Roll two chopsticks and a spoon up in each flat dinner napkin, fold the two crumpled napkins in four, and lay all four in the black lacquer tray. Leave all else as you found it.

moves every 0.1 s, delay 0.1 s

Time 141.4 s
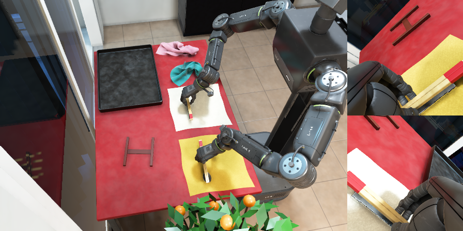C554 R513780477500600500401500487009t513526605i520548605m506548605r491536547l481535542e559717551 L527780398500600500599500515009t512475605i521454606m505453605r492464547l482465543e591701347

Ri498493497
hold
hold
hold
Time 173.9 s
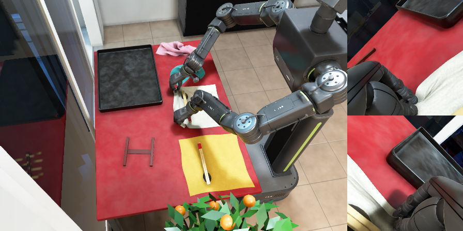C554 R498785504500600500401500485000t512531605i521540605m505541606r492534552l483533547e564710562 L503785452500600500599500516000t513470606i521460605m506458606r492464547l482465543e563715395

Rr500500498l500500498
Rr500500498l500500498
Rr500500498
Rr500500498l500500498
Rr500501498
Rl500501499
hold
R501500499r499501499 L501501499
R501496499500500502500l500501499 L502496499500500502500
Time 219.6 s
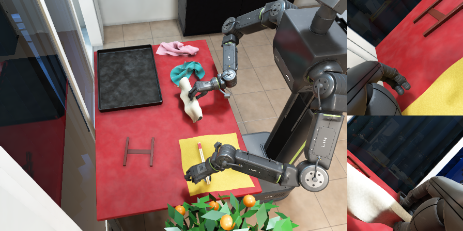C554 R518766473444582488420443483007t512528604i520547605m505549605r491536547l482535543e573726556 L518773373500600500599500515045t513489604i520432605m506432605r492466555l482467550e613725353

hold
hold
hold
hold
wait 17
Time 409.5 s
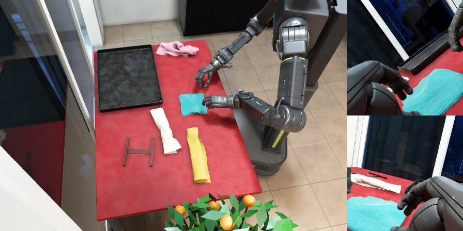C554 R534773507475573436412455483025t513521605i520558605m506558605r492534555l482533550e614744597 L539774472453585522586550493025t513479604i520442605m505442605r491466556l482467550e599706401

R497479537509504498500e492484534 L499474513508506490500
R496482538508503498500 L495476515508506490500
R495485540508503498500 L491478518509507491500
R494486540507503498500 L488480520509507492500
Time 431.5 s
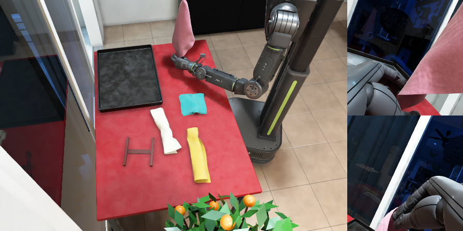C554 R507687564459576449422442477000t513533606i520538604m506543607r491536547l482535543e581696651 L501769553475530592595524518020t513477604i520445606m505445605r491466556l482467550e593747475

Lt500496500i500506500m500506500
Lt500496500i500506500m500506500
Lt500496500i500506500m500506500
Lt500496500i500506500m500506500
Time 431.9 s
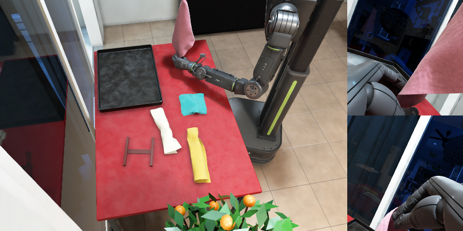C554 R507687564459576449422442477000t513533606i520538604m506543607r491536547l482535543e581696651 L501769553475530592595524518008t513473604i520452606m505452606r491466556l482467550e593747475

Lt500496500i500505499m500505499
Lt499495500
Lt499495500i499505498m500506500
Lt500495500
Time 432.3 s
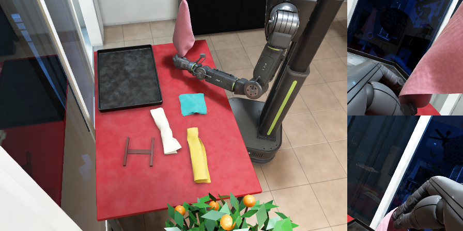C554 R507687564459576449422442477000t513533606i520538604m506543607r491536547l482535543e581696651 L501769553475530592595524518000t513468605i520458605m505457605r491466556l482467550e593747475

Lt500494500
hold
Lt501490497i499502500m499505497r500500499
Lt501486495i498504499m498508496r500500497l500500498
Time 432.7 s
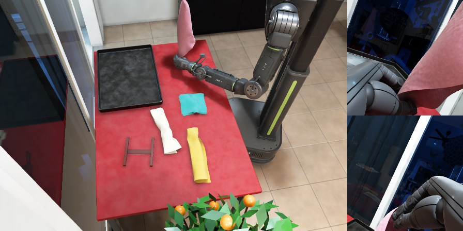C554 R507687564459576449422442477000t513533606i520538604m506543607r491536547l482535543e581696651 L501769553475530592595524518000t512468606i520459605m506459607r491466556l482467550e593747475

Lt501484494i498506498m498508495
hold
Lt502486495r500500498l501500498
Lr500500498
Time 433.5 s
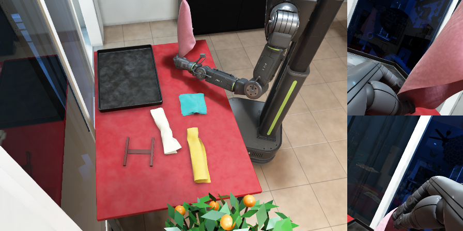C554 R507687564459576449422442477000t513533606i520538604m506543607r491536547l482535543e581696651 L501769553475530592595524518000t511466605i521459605m503460606r492466551l482467545e593747475

Lr500499498
Ll500499499
Lr500499499l500499499
Lr500499499
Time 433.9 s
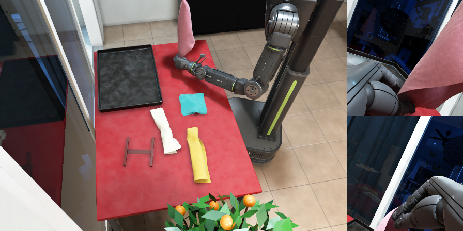C554 R507687564459576449422442477000t513533606i520538604m506543607r491536547l482535543e581696651 L501769553475530592595524518000t511466605i521459605m503460606r492465548l482466544e593747475

Ll500499499
hold
Lr500499499
hold
R501500501 L501499499
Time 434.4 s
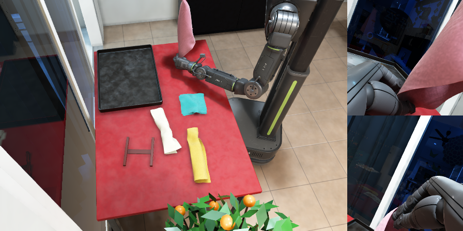C554 R507687564459576449422442477000t513533606i520538604m506543607r491536547l482535543e581696651 L501769553475530592595524518000t511466605i521459605m503460606r492464547l482465543e593747475

R501501505500500499500 L502496495498500500500
R501504510 L502493490495499499500
R501507517500499498500 L503487483491499498500
R501511522500499498500 L504483477488499498500
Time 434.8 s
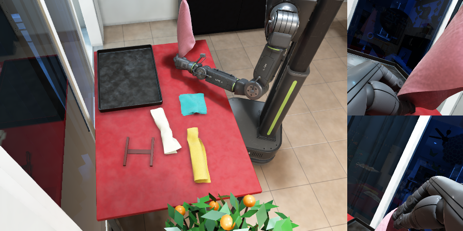C554 R507688566460576449421443477000t513533606i520538604m506543607r491536547l482535543e583696653 L501768551475534591595524518000t511466605i521459605m503460606r492464547l482465543e593746471

R500514527500499497500 L505478473486500498500
R500517528500500497500 L506476472485501498500e485473453
R500519528500499496500 L505472473484501498500
R500522526500499496500 L504470475484502498500
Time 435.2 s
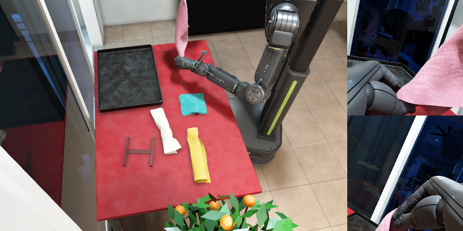C554 R507693575463577448420446476000t513533606i520538604m506543607r491536547l482535543e589695658 L503762542475549584596524514000t511466605i521459605m503460606r492464547l482465543e589738455

R500524524500499495500 L503467477484502498500
R499526522500500495500 L504466480484504498500
R500528519500499494500 L504464483484505500500
R500530517500499494500 L504462486485506502500
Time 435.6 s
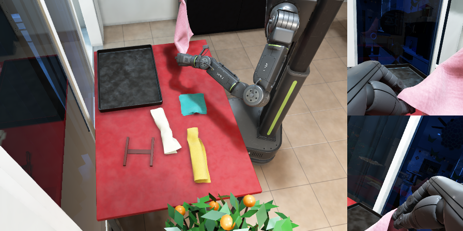C554 R506702583468579448417450475000t513533606i520538604m506543607r491536547l482535543e595695661 L503751534479565573597524507000t511466605i521459605m503460606r492464547l482465543e580724442

R500531515501499494500 L503461488486506504500
R500532513501500494500 L503461489487507505500
R500531511501500494500 L503461491488508507500
R500532510501500494500 L503461492489508508500
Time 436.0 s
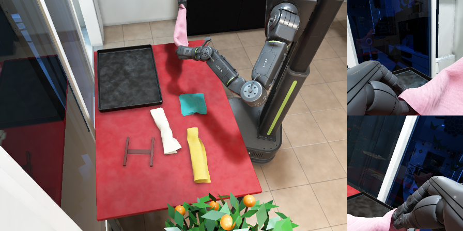C554 R506713588475581448414457474000t513533606i520538604m506543607r491536547l482535543e597697662 L504738529480575563596529495000t511466605i521459605m503460606r492464547l482465543e574711435

R500531509501499494500e501504499 L503460494491508508500
R500531507500499494500e500505498 L502460495492508508500
R501529505500499494500e498504497 L502460496493509508500
R502528502500499494500 L502461498494509509500
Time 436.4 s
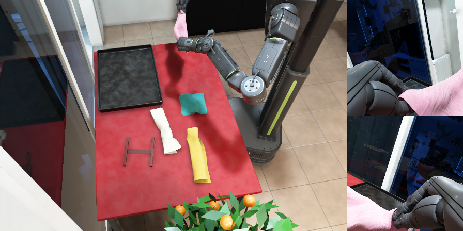C554 R506724591481583448411463473000t513533606i520538604m506543607r491536547l482535543e597699662 L505725527479580556591537482000t511466605i521459605m503460606r492464547l482465543e572701431

R502527498501499494500 L502461499495509508500
R503526495501499494500 L502460501496509508500
R503524490500499495500 L502460503497509508500
R504524488500499495500 L502460504498510508500
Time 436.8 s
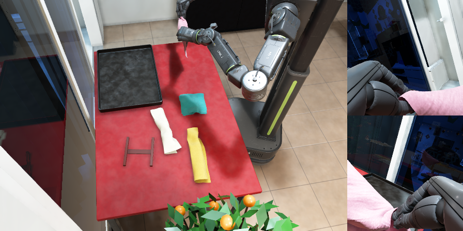C554 R507734591488584448409470472000t513534606i520538604m506543607r491536547l482535543e596701660 L505712527477581554585544470000t511466605i521459605m503460606r492464547l482465543e570693430

R505523483500499495500 L503461506499510508500
R505522481501499494500 L503461507499509507500
R505520480500499495500 L504464507500509506500
R505518480500499495500 L503467508500508506500
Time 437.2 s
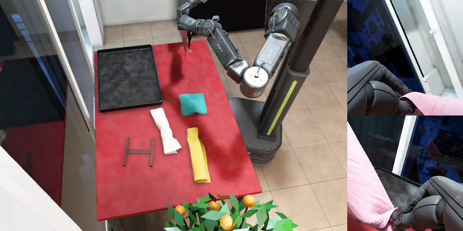C554 R508742585494585448408476471000t513534606i520538604m506543607r491536547l482535543e593705656 L505698529475580555577551460000t511466605i521459605m503460606r492464547l482465543e568689430

R505515481500499496500 L503471508501508505500
R504513482501499496500 L503474507501507505500
R504510484 L503478506501506504500
R504508487500499498500 L502481506501505503500
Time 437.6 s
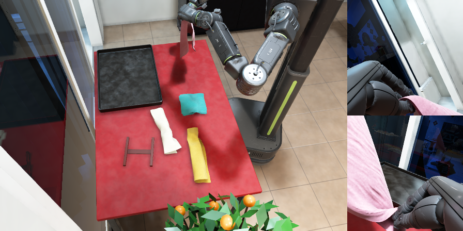C554 R509747578499585448407481469000t513534606i520538604m506543607r491536547l482535543e590708653 L506688531476578557570555454000t511466605i521459605m503460606r492464547l482465543e566687431

R503506490 L502486505501504502500
R503505493500499499500 L501489504e495496502
hold
hold
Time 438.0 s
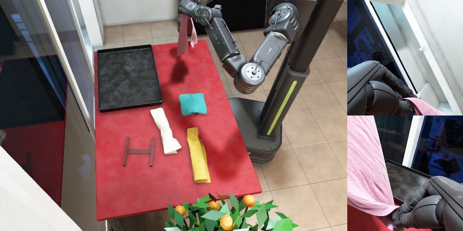C554 R510750575501585448407482469000t513534606i520538604m506543607r491536547l482535543e589709651 L506684533477577559566557452000t511466605i521459605m503460606r492464547l482465543e564686432

L502498500
R501499500
hold
hold
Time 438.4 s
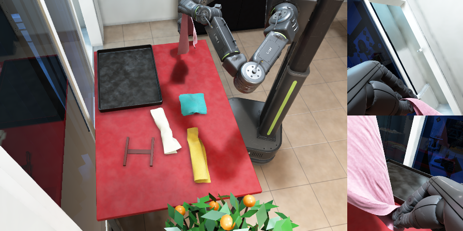C554 R510750575501585448407482468000t513534606i520538604m506543607r491536547l482535543e589709651 L506683533477577559566557452000t511466605i521459605m503460606r492464547l482465543e564686432

hold
hold
hold
hold
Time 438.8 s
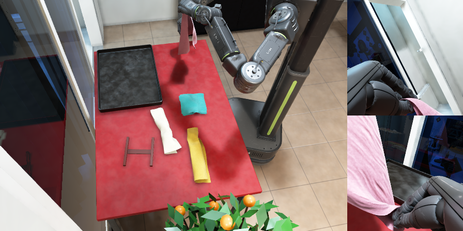C554 R510750575501585448407482468000t513534606i520538604m506543607r491536547l482535543e589709651 L506684533477577559566557452000t511466605i521459605m503460606r492464547l482465543e564686432

R501498503
R500496506t500508497i500502500m499498497r500500501l500500501
R500492511498500499500t500494499i501513502m500510499r501498506l501498505
R501490514497500499500t500485499i500521501m499516499r500499505l500499505e503491507
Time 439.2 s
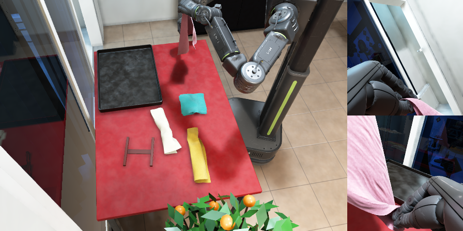C554 R510749576502585448407482468000t513535606i520539605m506544606r491536548l481535543e590708652 L506684533477577559566557452000t511466605i521459605m503460606r492464547l482465543e564686432

R502489517495499498500t500482499i499521500m500516499r500499503l500499503
R503489518494499498500t500488499i499513499m500509499r500500502l500500501
R503489517494499498500l500500501
R504490516494499498500i500501500r500500502
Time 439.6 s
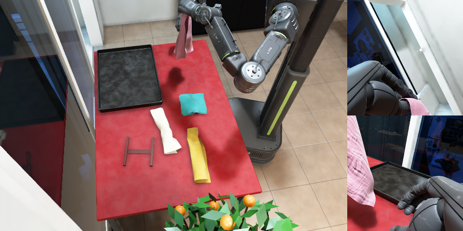C554 R510745581504582443407483469029t513519604i520560605m506560605r492535553l482533548e592706655 L506683533477577559566557452000t511466605i521459605m503460606r492464547l482465543e564686431

R503491513494499498500r500500502l500500501
R504493512494499498500l501500501
R503493509495499499500
R503495508496499499500r500499501
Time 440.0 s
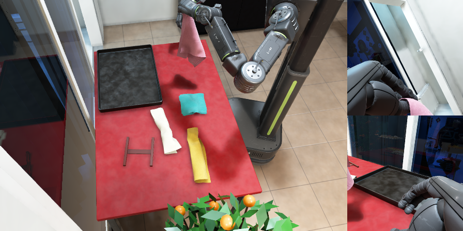C554 R511742585506578437407483469030t513518604i520561605m506561605r492535555l482533549e595706657 L506683533477577559566557452000t511466605i521459605m503460606r492464547l482465543e564686431

R502496506497499499500l500500501
R502497505
Rl500499501
hold
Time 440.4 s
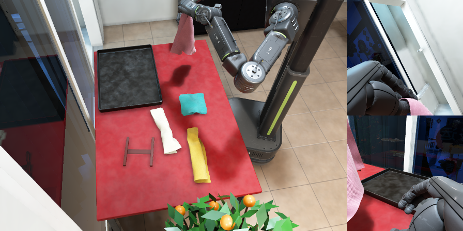C554 R511741587508576435407482468030t513518604i520561605m506561605r492534556l482533550e596707657 L506683533477577559566557452000t511466605i521459605m503460606r492464547l482465543e564686431

hold
hold
hold
hold
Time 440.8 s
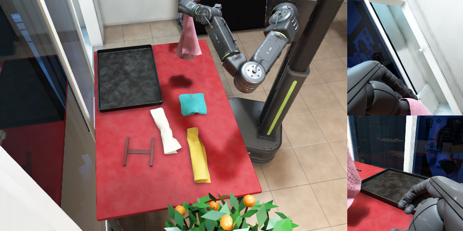C554 R512741588508576435407482468030t513518604i520561605m506561605r492534556l482533550e596707657 L506683533477577559566557452000t511466605i521459605m503460606r492464547l482465543e564686431

hold
hold
hold
hold
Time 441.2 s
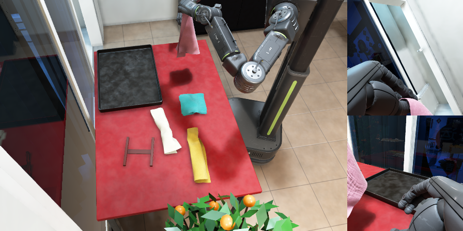C554 R512741588508576435407482468030t513518604i520561605m506561605r492534556l482533550e596707657 L506683533477577559566557452000t511466605i521459605m503460606r492464547l482465543e564686431

hold
hold
hold
hold
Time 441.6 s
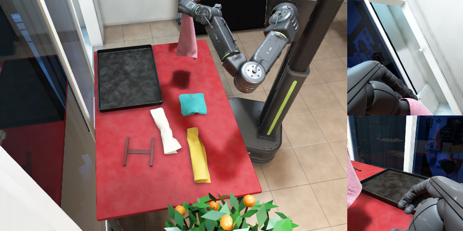C554 R512741588508576435407482468030t513518604i520561605m506561605r492534556l482533550e596707657 L506683533477577559566557452000t511466605i521459605m503460606r492464547l482465543e564686431

hold
hold
hold
hold
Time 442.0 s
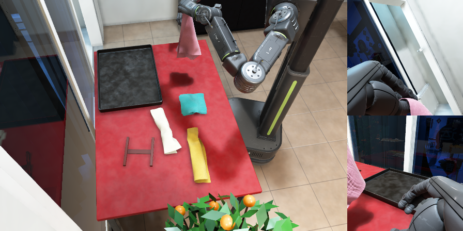C554 R512741588508576435407482468030t513518604i520561605m506561605r492534556l482533550e596707657 L506683533477577559566557452000t511466605i521459605m503460606r492464547l482465543e564686431

hold
hold
hold
hold
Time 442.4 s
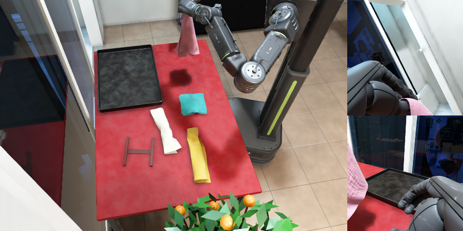C554 R512741588508576435407482468030t513518604i520561605m506561605r492534556l482533550e596707657 L506683533477577559566557452000t511466605i521459605m503460606r492464547l482465543e564686431

hold
hold
hold
hold
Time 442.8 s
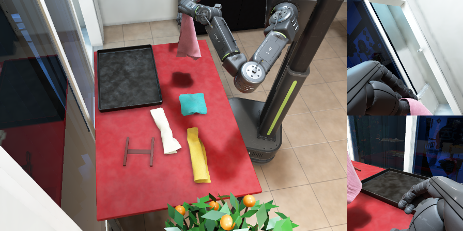C554 R512741588508576435407482468030t513518604i520561605m506561605r492534556l482533550e596707657 L506683533477577559566557452000t511466605i521459605m503460606r492464547l482465543e564686431

hold
hold
hold
hold
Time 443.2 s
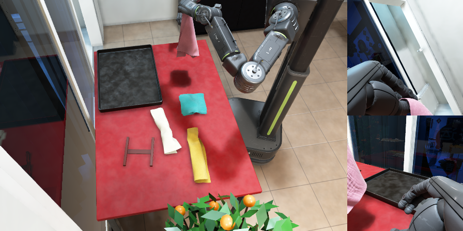C554 R512741588508576435407482468030t513518604i520561605m506561605r492534556l482533550e596707657 L506683533477577559566557452000t511466605i521459605m503460606r492464547l482465543e564686431

hold
hold
hold
hold
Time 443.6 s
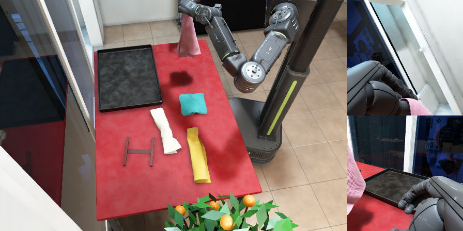C554 R512741588508576435407482468030t513518604i520561605m506561605r492534556l482533550e596707657 L506683533477577559566557452000t511466605i521459605m503460606r492464547l482465543e564686431

hold
hold
hold
hold
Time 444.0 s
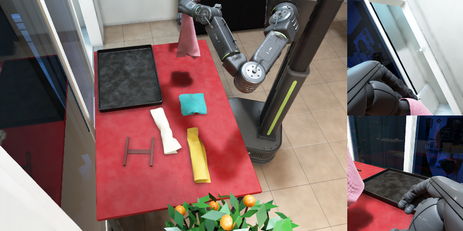C554 R512741588508576435407482468030t513518604i520561605m506561605r492534556l482533550e596707657 L506683533477577559566557452000t511466605i521459605m503460606r492464547l482465543e564686431

hold
hold
hold
hold
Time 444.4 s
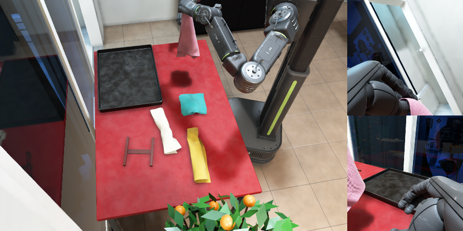C554 R512741588508576435407482468030t513518604i520561605m506561605r492534556l482533550e596707657 L506683533477577559566557452000t511466605i521459605m503460606r492464547l482465543e564686431

hold
hold
hold
hold
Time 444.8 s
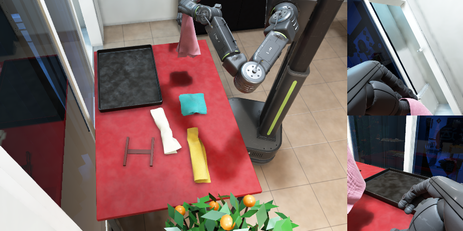C554 R512741588508576435407482468030t513518604i520561605m506561605r492534556l482533550e596707657 L506683533477577559566557452000t511466605i521459605m503460606r492464547l482465543e564686431

hold
hold
hold
hold
